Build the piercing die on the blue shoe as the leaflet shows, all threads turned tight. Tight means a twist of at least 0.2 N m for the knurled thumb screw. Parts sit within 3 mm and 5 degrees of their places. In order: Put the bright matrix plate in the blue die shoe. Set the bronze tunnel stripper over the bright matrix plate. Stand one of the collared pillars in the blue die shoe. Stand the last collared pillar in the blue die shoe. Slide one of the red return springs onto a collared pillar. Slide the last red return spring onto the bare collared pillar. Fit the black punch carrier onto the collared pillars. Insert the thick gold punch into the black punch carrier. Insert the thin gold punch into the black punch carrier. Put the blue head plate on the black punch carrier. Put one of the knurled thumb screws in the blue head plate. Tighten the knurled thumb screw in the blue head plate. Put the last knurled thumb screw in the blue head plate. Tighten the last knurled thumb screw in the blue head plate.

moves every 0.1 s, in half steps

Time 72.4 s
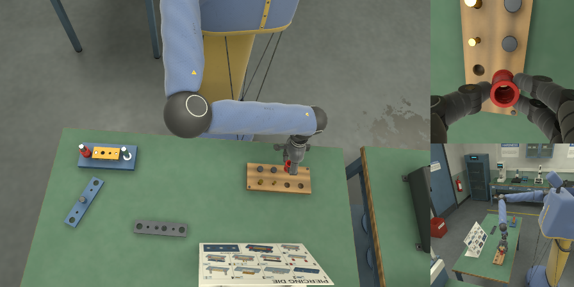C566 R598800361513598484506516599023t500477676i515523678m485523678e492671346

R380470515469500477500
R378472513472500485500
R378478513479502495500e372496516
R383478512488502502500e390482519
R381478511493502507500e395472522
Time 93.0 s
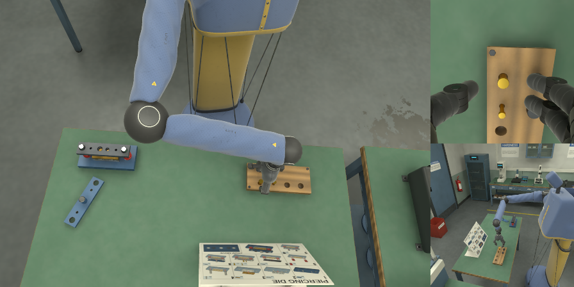C566 R573806346499600500506500600060t500458677i515540679m485541678e470688350

hold
R500496502
hold
R504498503500500500500
Rt500503500i500497500m500497500
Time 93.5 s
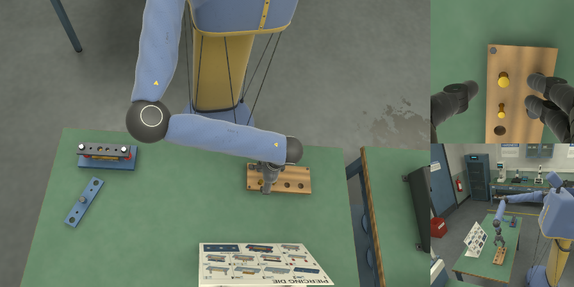C566 R573806346500600500506500600060t500458677i515540679m485541678e471687349

R502502502t500505500i500494500m500494500e500498500
R500508502t500505500e500490498
R502510500t500505500i500494500m500494500e505486497
R502510500t500505500i500494500m500494500e507490497
R502512500t500505500i500494500m500494500e504496499
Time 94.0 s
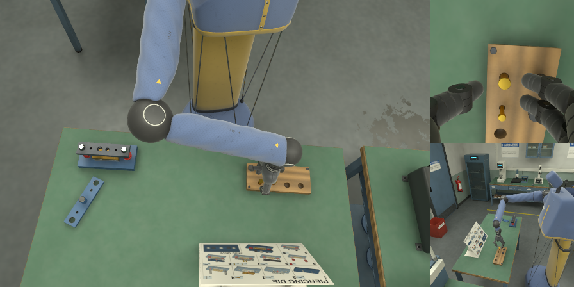C566 R573809345500600500506500600046t500465677i515533679m485533678e473685349

R502518502t500505500i500494500m500494500e504506501
R502522502t500505500i500494500m500494500
R502524502t500505500i500494500m500494500
R502516502t500505500i500494500m500494500
R502506502t500505500i500494500m500494500
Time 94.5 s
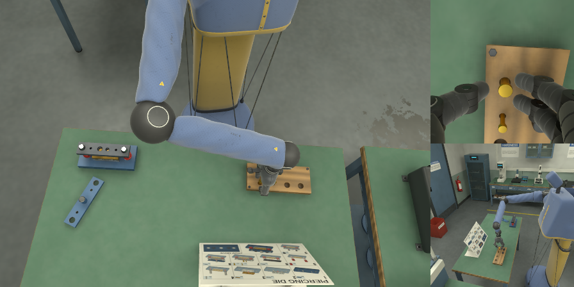C566 R573815345500600500506500600029t500473677i515524679m485525678e474687349

Rt500505500i500494500m500494500
Rt500505500i500494500m500494500
Rt500505500i500494500m500494500
Rt500505500i500494500m500494500
Rt500505500m500495500
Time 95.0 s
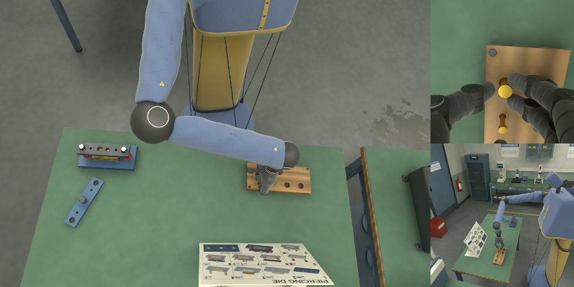C566 R573815345500600500506500600013t500480677i515516679m485516679e474687349

Rt500505500i500497499
Rt500502499i500497499m500497499
Rt500507497i500493497m500493497
Rt500511495i500490496m500490496
R502482502t500510496m500492497
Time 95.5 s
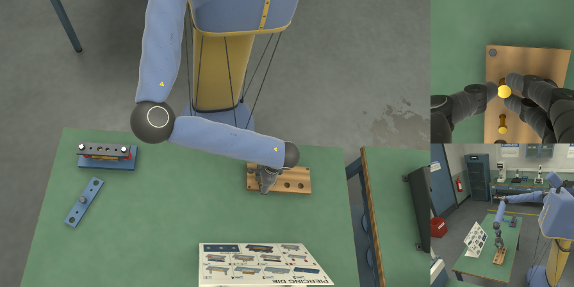C566 R573815345500600500506500600006t500483676i515512678m485513678e474687349

R502458502t500510496m500492497
R493446503
R481448505498500500500
R456454509491500494500
R423460516482500489500
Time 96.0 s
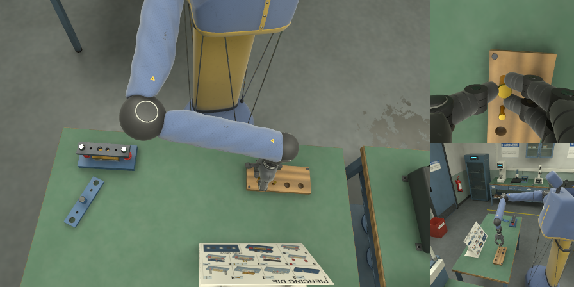C566 R568803346502600496506504600006t500484676i515512678m485513678e465680349

R400466521474500488500e367464523
R391470521466500486500e365462533
R389472523463500488500e359482546
R387476525465500492500e359500557
R383478522472500498500e364498564
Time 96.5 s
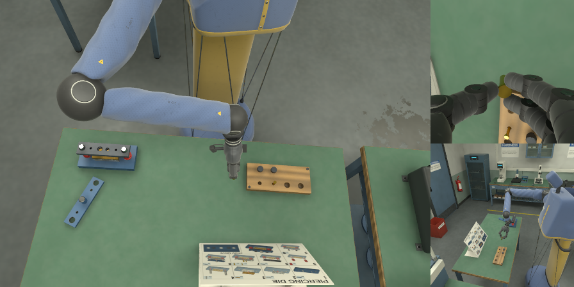C566 R538795350513593466508533594006t500484676i515512678m485513678e428674359

R379478521481502503500e374492567
R379478519489502508500e386482565
R381480520494502511500e396478567
R381482520500502512500e399476573
R381482520500504512500e403476578
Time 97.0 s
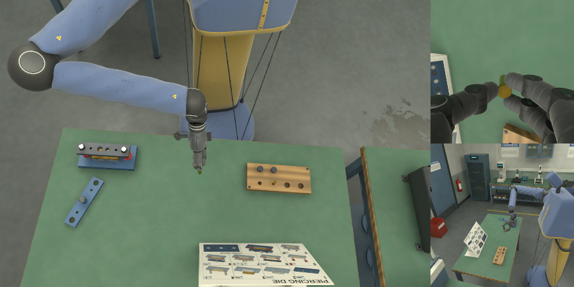C566 R504790355506590457506543590006t500484676i515512678m485513678e398669378

R379482519500504514500
R379484519502504514500
R382484518502504512500
R379486519502502512500e412482610
R379486519502502514500e420482609
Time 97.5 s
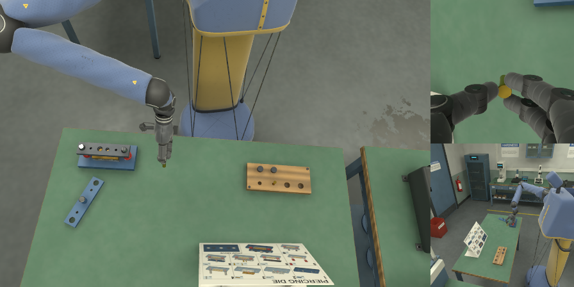C566 R469786360495590457504543590006t500484676i515512678m485513678e373664404

R380486517504504513500e425488618
R378488517511504510500
R380492517521502505500
R380490515530502501500
R376494513537502494500i500493498
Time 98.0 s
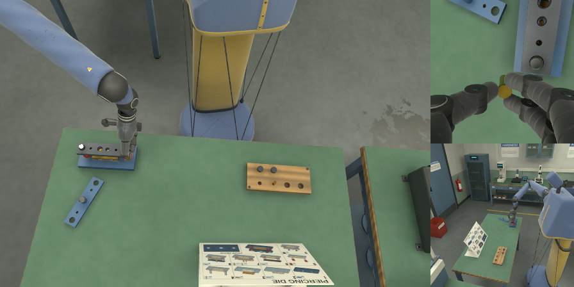C566 R434784365489595472503528596006t500484676i515512678m485513678e356662436

R381498511538500488500
R387502512535500485500
R407508512526500488500
R434516510515500494500t500508497
R463516506506500499500
